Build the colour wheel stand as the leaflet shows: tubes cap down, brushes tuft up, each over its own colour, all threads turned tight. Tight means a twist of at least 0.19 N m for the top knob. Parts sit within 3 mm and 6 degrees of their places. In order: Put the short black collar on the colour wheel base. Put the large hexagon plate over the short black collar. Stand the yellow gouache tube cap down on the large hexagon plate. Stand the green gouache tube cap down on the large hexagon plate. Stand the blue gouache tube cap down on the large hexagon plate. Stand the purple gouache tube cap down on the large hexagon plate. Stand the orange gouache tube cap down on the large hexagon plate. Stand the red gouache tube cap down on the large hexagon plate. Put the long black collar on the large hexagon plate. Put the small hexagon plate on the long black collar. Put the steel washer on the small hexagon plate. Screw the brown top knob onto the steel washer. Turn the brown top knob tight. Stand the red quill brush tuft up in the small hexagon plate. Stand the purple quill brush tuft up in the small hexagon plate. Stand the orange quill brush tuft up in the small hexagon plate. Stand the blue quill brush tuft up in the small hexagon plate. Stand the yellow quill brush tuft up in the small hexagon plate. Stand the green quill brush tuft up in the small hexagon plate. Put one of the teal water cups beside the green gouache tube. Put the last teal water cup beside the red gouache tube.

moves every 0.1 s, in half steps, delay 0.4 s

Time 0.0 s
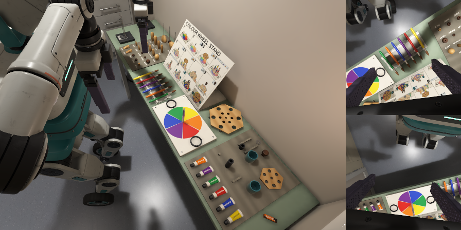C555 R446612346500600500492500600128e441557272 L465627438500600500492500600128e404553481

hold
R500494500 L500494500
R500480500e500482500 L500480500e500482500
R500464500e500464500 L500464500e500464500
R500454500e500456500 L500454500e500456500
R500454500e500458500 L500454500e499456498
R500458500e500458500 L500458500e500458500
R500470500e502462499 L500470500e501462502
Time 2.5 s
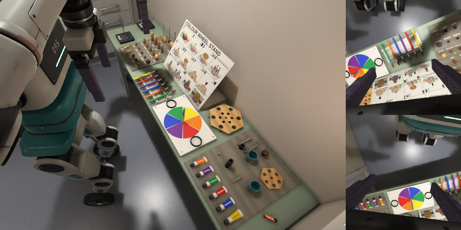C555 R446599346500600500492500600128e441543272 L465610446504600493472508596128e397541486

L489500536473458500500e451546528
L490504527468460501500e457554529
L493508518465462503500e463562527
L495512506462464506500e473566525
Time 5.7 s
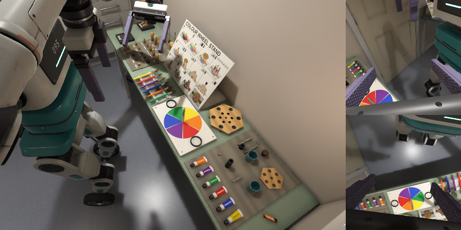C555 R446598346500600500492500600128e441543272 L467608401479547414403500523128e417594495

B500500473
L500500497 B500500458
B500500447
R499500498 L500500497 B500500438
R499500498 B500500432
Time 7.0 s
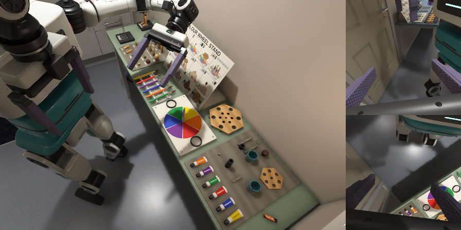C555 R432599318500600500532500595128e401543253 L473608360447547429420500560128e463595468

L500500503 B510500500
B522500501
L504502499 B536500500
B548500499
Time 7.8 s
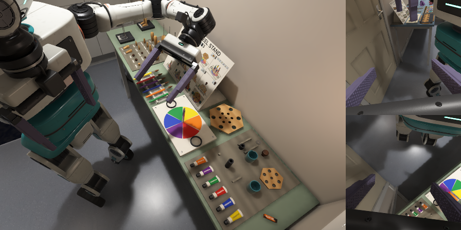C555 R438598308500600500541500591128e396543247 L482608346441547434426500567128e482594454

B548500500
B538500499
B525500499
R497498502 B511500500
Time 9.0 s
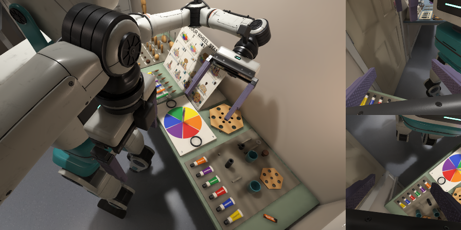C555 R477598294500600500537500593128e439543230 L520608333443547432423500564128e519595439

B500500564
B500500569
B500500573
B500500577
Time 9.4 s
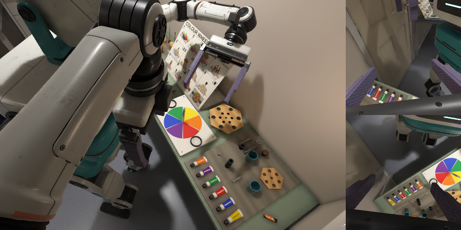C555 R484599303500600500524500597128e454543233 L521609348454547425415500552128e505594451

B500500579
B500500580
B500500580
B500500580
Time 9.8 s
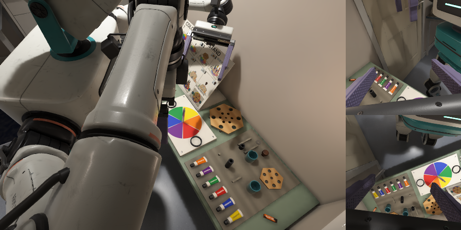C555 R492599318500600500502500600128e477543243 L517608370471547416405500532128e481595467

B500500578
B500500575
B500500571
L500500500 B500500567
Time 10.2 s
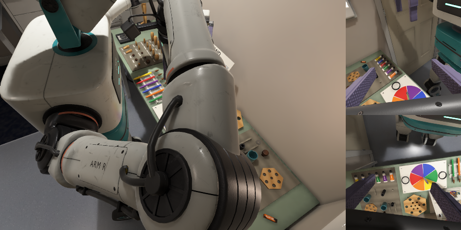C555 R496599336500600500477500597128e500543260 L508608393493547412400500508128e449595478

B500500562
B500500556
B500500549
B500500541
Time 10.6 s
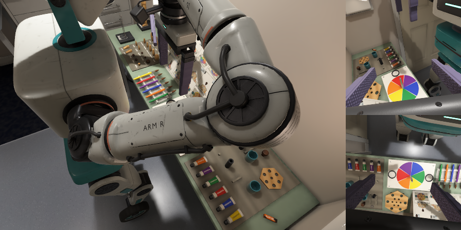C555 R496598354500600500456500590128e517543281 L495608412513546412401500485128e417595481

L502500499 B500500533
B500500524
B500500516
R500500497 L502500499
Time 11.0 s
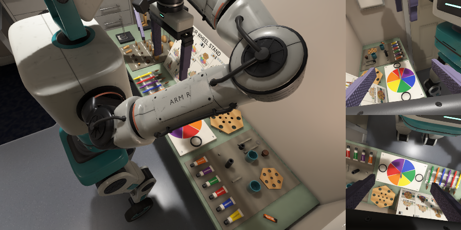C555 R493598366500600500442500581128e527543299 L482608423527546416405500469128e393595478

hold
hold
hold
hold
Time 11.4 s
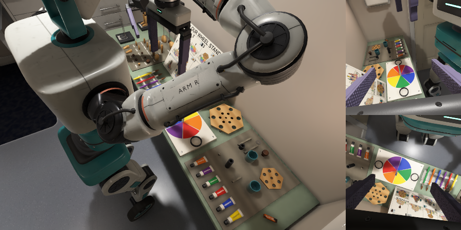C555 R492598371500600500436500577128e530543307 L477609427533546418407500463128e383595476

R510512497500506500500 L502514499
R526526491500514500500 L502532496
R545544484500526500500 L502558493
R560560480500536500460 L503578490500498500500
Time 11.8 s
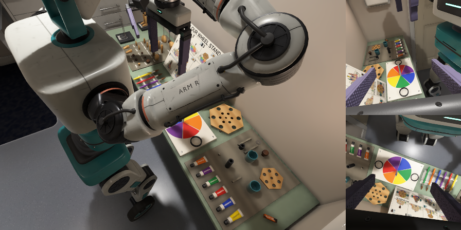C555 R492598370500600500437500577128e530543307 L478609427532547418407500463128e383595476

R574574475500544500460e521542447 L504594489
R581580472500548500460e519546441 L504604489
R583582471500550500500e516550444 L506608488
R583584471500550497500 L506608488501498502500
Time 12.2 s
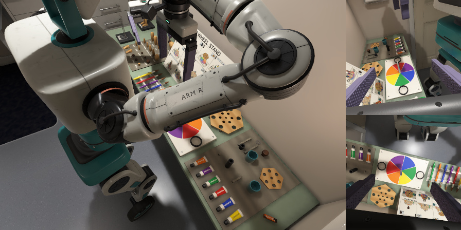C555 R499606368500600500449500586128e533547303 L478618426533546418407500463128e382597476

R583584471500550497460 L504598489
R583582471499550498460 L504586492
R584582473499550498460 L504564495502498499500
R584584473500550497460 L502540496e503508498
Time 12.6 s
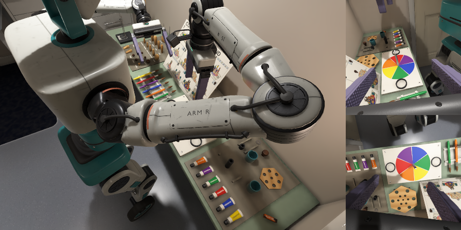C555 R517624362499600500483500599100e537558291 L479641423533546418407500463128e382604474

R584584473502550499471 L499520498
R586582471502550499500
R586584471500548497500e500524490
R584584473500548497500e502522496
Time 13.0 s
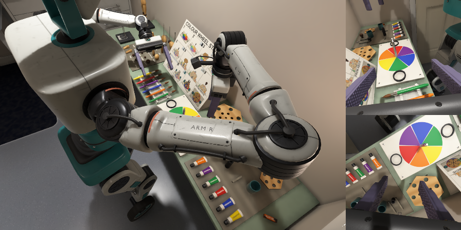C555 R535643355499600499522501598060e539569282 L480657422534547418408500461128e383612473

R585580474500550497500
R584582473502550499500
R578576477502546499500
R569566482500540497500
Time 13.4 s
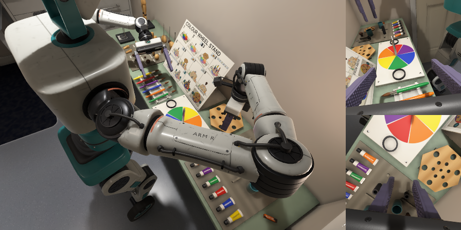C555 R554662349499600500556501583042e539577277 L480659422534547419408500461128e383612473

R550546488500528497500
R532528493500518497500
R516512498502510499500
R506504501
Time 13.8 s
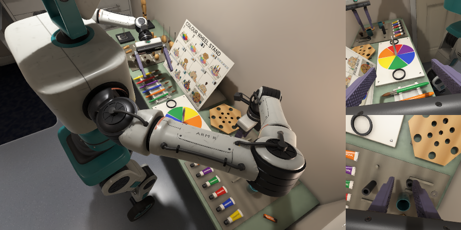C555 R569677343499600500580501560042e541583279 L480659422534547419408500461128e383612473

hold
hold
hold
hold
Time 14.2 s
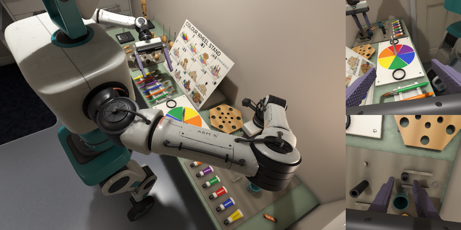C555 R577685341499600500589501546042e542586282 L480659422534547419408500461128e383612473

R500510503
R501522504
R501536504
R501540504
R500530503
R501516502499500498468
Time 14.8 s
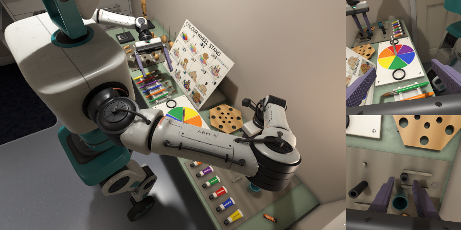C555 R577685341500600500589500546042e542587282 L480659422534547419408500461128e383612473

hold
R500502500
hold
hold
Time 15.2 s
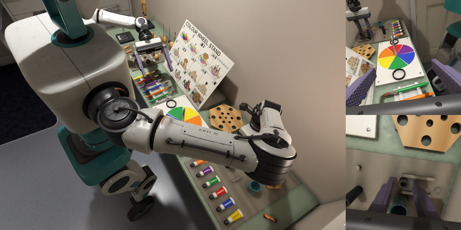C555 R577693342500600500589500546042e543590285 L480659422534547419408500461128e383612473

hold
R500498500
R500490500
R498478501e498486497
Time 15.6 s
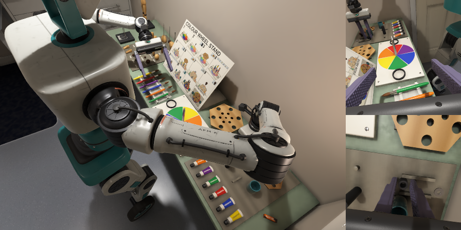C555 R577694342500600499589500546030e543590286 L480659422534547419408500461128e383612473

R491464504e496480488
R478454511e495478486
R457450522e495478486
R434450532e496478491
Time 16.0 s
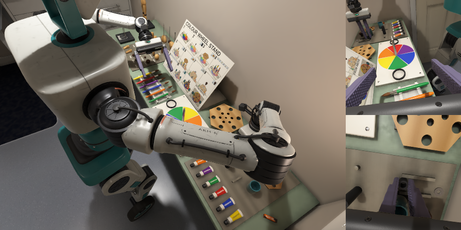C555 R577693342500600499589500546021e543590286 L480659422534547419408500461128e383612473

R413452544e498474501
R398456551e501474512
R393458554e505474526
R390460554
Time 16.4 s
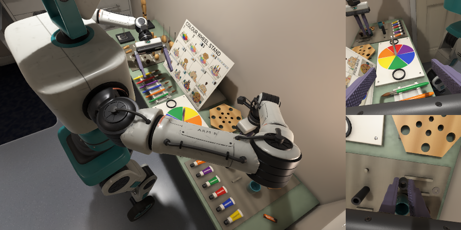C555 R572684345501600500589500546021e542585283 L480659422534547419408500461128e383612473

R392460555
R393460554
R393460554e505472564
R396462552e501468572
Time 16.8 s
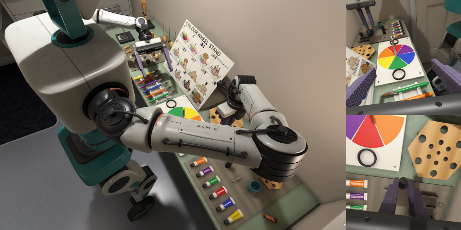C555 R554675354501600500589499546021e542579286 L480659422534547419408500461128e383612473

R411472544e497474567
R431484534e496484555
R455496523e497494540
R477504512e500500520
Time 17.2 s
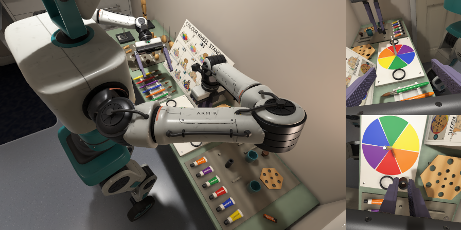C555 R527665367501600499589499546021e544574298 L480659422534547419408500461128e383612473

R491504504e501502504
R498502501501500502500e500500497
hold
hold
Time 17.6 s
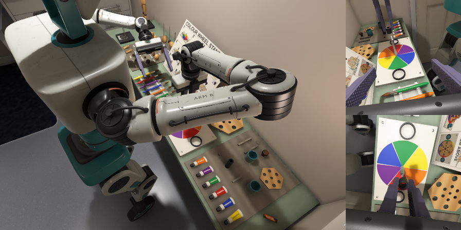C555 R512660375501600499589499546021e543570311 L480659422534547419408500461128e383612473

R500504500
R500510503
R500516503
R500522503
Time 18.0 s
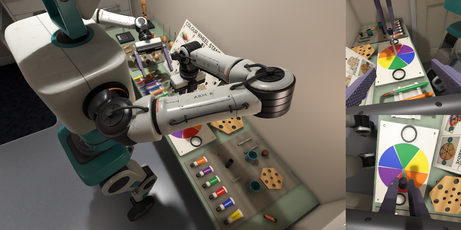C555 R510661375500600500589500546021e543570312 L480659422534547419408500461128e383612473

R500528500
R500532500
R500540500
R500552500
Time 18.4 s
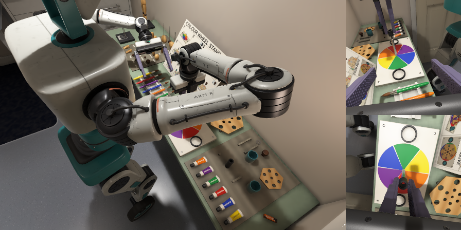C555 R510663376500600500589500546021e543571313 L480659422534547419408500461128e383612473

R500562500
R500568500
R500568500e502534516
R500562500e501530514
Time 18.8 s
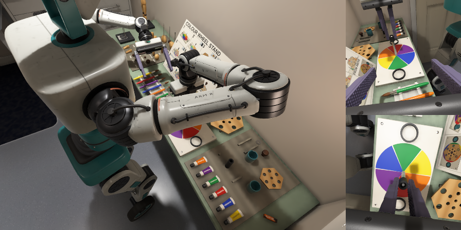C555 R510670376500600500589500546021e544575315 L480659422534547419408500461128e383612473

R501542502e500524510
R500524500e499512508
Re500504503
R500502500
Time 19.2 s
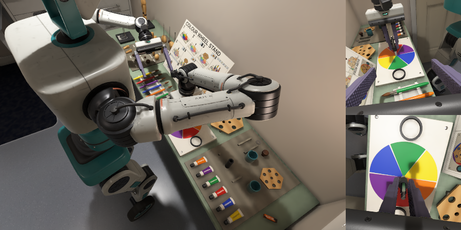C555 R510685376500600499589500546021e544583319 L480659422534547419408500461128e383612473

hold
hold
R500500500500500500516
hold
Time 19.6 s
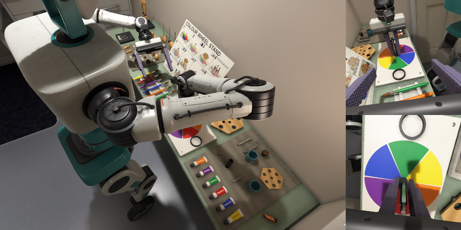C555 R510691376500600500589500546021e544586321 L480659422534547419408500461128e383612473

hold
hold
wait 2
R500496500
R500486500
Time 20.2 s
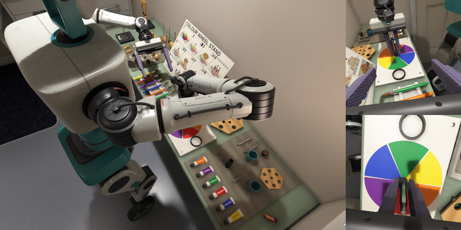C555 R510691376500600500589500546033e544586320 L480659422534547419408500461128e383612473

R505474496
R509464488503502500500
R518464474508506504540
R535474457513510508540
R554488438519514509540
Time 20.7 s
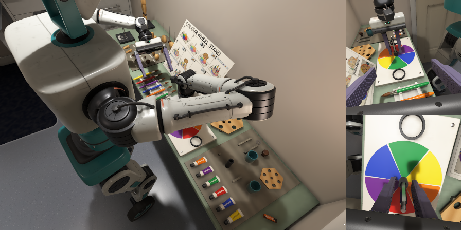C555 R510690376500600500589500546037e544586320 L480659422534547419408500461128e383612473

R568500427524518509540
R580506436531522512540
R592508452536526511529
R601508482537528510500
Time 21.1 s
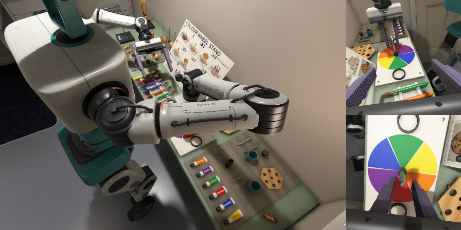C555 R515683370497600506591500542049e545582305 L480659422534547419408500461128e383612473

R605508517539530509500
R602506551539528506500
R593504578537526503500
R579504593533524501500
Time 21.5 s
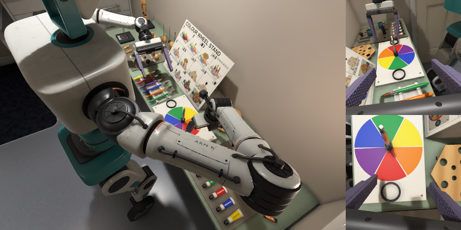C555 R532684357492595530596500527118e536588269 L480659422534547419408500461128e383612473

R565504594527520500500 L500500500
R548502579522514499500
R532500556514510499500
R515500534509506498500
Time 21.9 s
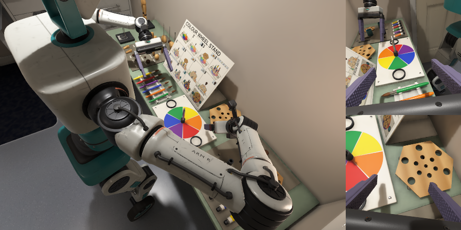C555 R554685366496582557600500506118e535592267 L480659422534547419408500461128e383612473

R505500516
hold
hold
hold
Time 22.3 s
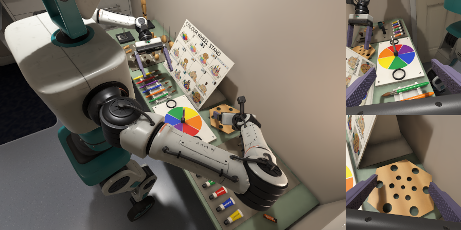C555 R566686382504572569600501494118e539598276 L480659422534547419408500461128e383612473

hold
R497510500500498500500
R497520500500496500500
R497530500
R497534500500498500500
